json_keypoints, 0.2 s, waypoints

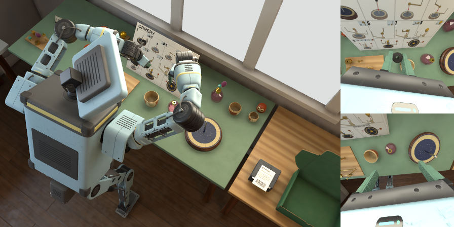R 447 -339 302, -1 0 -100, 0 -100 0, 110. L 529 -93 240, 42 -18 -89, -38 -92 0, 24. Base. Camera -364 -663 1635, 43 20 -88, 46 -89 2
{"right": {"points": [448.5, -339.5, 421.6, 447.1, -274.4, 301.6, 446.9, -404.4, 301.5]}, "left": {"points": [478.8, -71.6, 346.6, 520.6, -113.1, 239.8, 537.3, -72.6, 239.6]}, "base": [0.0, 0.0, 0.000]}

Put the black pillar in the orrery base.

{"right": {"points": [448.7, -339.5, 421.6, 447.3, -274.4, 301.7, 447.1, -404.4, 301.6]}, "left": {"points": [479.1, -71.6, 346.5, 525.3, -102.2, 239.6, 533.0, -83.5, 239.5]}, "base": [-8.7, -35.6, -0.012]}
